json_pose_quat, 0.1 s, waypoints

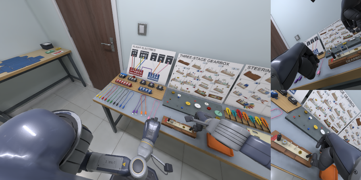R 447 -166 84, 7 -1 -100, 100 1 7, 10, tips 17 29 106, 18 64 108, 6 43 74, -10 41 66, -21 39 60. L 373 18 70, 76 -7 -65, -65 -9 -75, 0, tips 21 -44 80, 18 -48 125, 6 -43 74, -10 -40 66, -22 -38 60. Base. Camera 105 34 573, 64 31 -70, 43 -90 0
{"right": {"position": [0.447, -0.166, 0.084], "rotation": [0.026, 0.705, 0.709, 0.022], "gripper": 0.010, "thumb": [0.017, 0.029, 0.106], "index": [0.018, 0.064, 0.108], "middle": [0.006, 0.043, 0.074], "ring": [-0.010, 0.041, 0.066], "little": [-0.021, 0.039, 0.060]}, "left": {"position": [0.373, 0.018, 0.070], "rotation": [0.258, -0.661, 0.621, -0.333], "gripper": 0.000, "thumb": [0.021, -0.044, 0.080], "index": [0.018, -0.048, 0.125], "middle": [0.006, -0.043, 0.074], "ring": [-0.010, -0.040, 0.066], "little": [-0.022, -0.038, 0.060]}, "base": [0.000, 0.000, 0.000]}

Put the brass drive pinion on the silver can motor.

{"right": {"position": [0.480, -0.141, 0.086], "rotation": [0.023, 0.643, 0.766, 0.023], "gripper": 0.011, "middle": [0.007, 0.043, 0.074], "little": [-0.021, 0.039, 0.059]}, "left": {"position": [0.373, 0.018, 0.069], "rotation": [0.258, -0.660, 0.623, -0.331], "thumb": [0.021, -0.044, 0.081], "index": [0.017, -0.049, 0.125], "middle": [0.006, -0.043, 0.075], "ring": [-0.010, -0.041, 0.066], "little": [-0.022, -0.039, 0.061]}}
